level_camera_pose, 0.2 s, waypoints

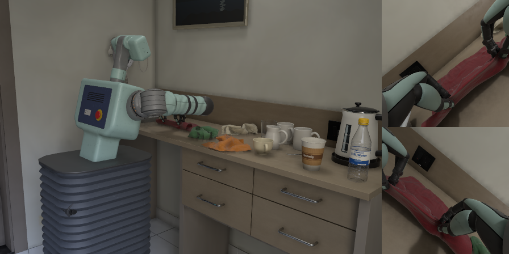R -60 381 1996, 8 95 29, 74 -25 62, 0, tips 12 37 105, 18 48 105, 3 50 104. L -148 387 2107, 30 95 2, -75 25 -62, 0, tips 11 -32 105, 15 -42 105, 4 -40 107. Base. Camera 1259, 0 20 98, 100 -2 0
R485595749508595529574475562000t500500500i500500500m500500500 L463597777530595502425525438000t500500500i500500500m500500500 B500500500

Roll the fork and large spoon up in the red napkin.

R486594749500598522576486563000t502513494i499491497m500498499 L463596777521598495424513437000t504479492i502512494m500509495
